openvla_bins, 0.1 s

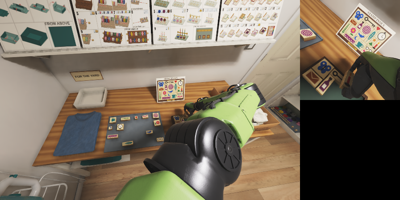R 307 110 884, 2 74 67, -30 -64 71, 31, tips 15 15 124, 15 78 125, 7 44 72, -10 40 63. Base. Head -52 49. Camera 828, 0 -66 -75

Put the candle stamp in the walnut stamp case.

128 128 128 128 128 128 72 128 128 128 128 128 128 128 128 128 128 128 128 131 128 119 128 128
